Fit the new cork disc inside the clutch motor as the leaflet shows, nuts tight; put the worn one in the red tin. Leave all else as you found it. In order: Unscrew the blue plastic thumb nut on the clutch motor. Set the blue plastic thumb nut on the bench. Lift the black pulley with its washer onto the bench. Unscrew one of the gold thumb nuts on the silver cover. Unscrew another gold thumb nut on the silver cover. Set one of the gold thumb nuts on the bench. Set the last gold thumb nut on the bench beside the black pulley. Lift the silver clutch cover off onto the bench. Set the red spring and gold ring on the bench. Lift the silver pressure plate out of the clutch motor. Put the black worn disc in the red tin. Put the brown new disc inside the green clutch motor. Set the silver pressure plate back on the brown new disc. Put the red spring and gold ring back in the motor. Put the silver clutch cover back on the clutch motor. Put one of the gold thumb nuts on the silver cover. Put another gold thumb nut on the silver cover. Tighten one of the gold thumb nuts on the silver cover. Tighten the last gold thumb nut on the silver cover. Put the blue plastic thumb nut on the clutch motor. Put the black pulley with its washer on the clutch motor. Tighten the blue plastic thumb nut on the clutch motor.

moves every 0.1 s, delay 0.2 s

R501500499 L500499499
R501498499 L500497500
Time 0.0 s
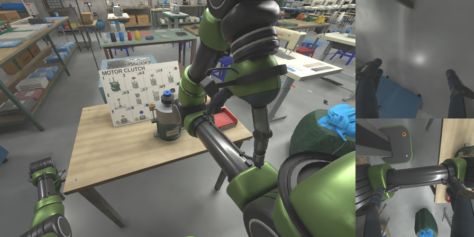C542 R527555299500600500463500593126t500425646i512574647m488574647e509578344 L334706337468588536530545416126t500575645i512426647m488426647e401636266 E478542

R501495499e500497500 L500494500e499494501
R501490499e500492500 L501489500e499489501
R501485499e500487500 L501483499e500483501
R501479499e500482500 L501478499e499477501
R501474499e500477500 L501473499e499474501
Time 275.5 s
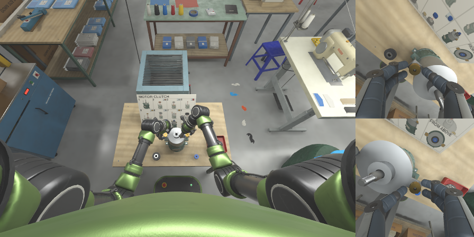C563 R514719331500600501579499561027t500477645i512521647m488521646e549652258 L478719331500600499572501569026t500522645i512479646m488479647e440653237 E500563

R500500500500513500500t500504500i500495500m500495500 L501500498500513500500t500495500i500505500m500500499
R500500500500533500500t500504500i500495500m500501500 L501500499500533501500t500499500i500505500m500499500
R500500499500553500500t500499500i500499500m500499500 L501500498500552501500t500496498i500502499m500504499
R500500499500565500500t500507497i500495498m500493497 L501500498500564500500t500489495i500508497m500511497
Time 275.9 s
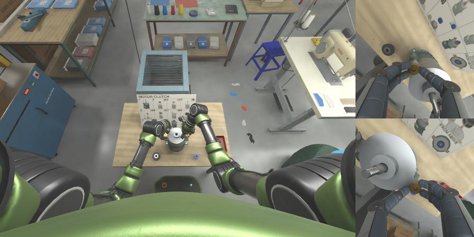C563 R514719331500600500573500568017t500482645i512515647m488516647e548652260 L478719331500600500566500575017t500517646i512484647m488483647e440653236 E500563

R500500499500570500500t500515494i500491496m500486495 L501500498500570499500t500486494i500509496
R500500498501572500500t500521490i500486493m500481492 L501500498500573499500t500485494i500510496m500510497
R500499498501571500500t500519491i500487494 L500499498500572499500t500484494i500511496m500512496
R500499498502569501500t500518492i500488495m500480492 L500499498500569500500t500483493i500513495m500514495
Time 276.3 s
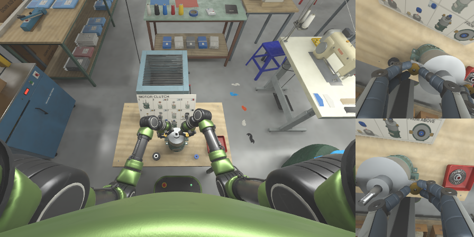C563 R514719331501600499600499509014t500483645i512512646m488517647e551653249 L478719331499600500598501521014t500516645i512486646m488484646e442654243 E500563

R500500498502562501500t500513495i500490497m500482493 L499499498499561500500t500481492i500515494m500515494
R499501498501543501500t500512495i500489495m500485494 L499500498499542500500t500484492i500514494
Rt500513495m500485494 Lt500490496i500509497m500511496
L499502498499508500500t500489496i500510496
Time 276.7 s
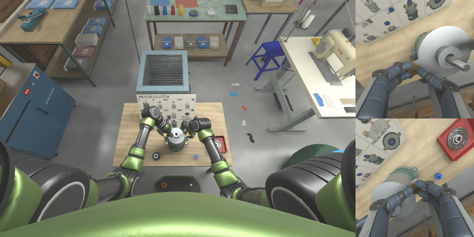C563 R514719332501600499577499436006t500489642i512510645m488514646e554654239 L478718331500600501584501445006t500511643i512488645m488486646e445653256 E500563

hold
Lt500488494i500512495m500513495
R499499499500500500500 L499500499500500500500
Lt500487493i500513494m500514494
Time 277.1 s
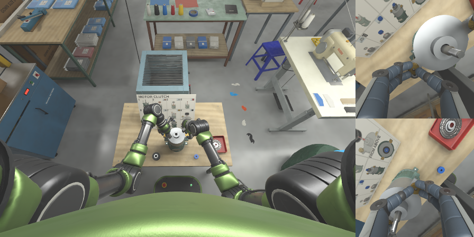C563 R514719332500600500564500423006t500490642i512509645m488515646e554653237 L478718331501600500571499430006t500510643i512487646m488486646e445652259 E500563

hold
R499500499
hold
R499499499
